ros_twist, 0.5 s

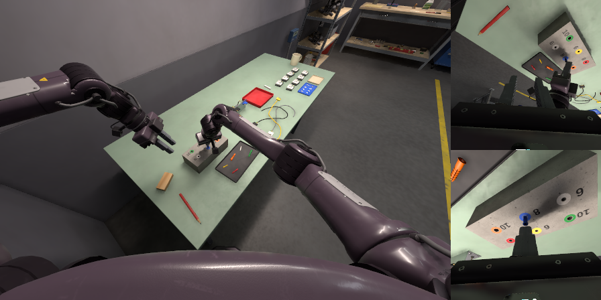R 639 107 109, 37 18 -91, -44 90 0, 0. L 478 211 272, 0 -49 -87, 100 4 -2, 30. Camera 133 4 696, 62 1 -79, 2 -100 0

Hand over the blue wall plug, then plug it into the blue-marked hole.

right_twist: {linear: {x: -0.002, y: -0.002, z: -0.030}, angular: {x: 0.01, y: -0.02, z: 0.00}}
right_gripper: {position: 0.000}
left_twist: {linear: {x: -0.001, y: -0.001, z: 0.001}, angular: {x: 0.00, y: 0.00, z: 0.00}}
left_gripper: {position: 0.030}
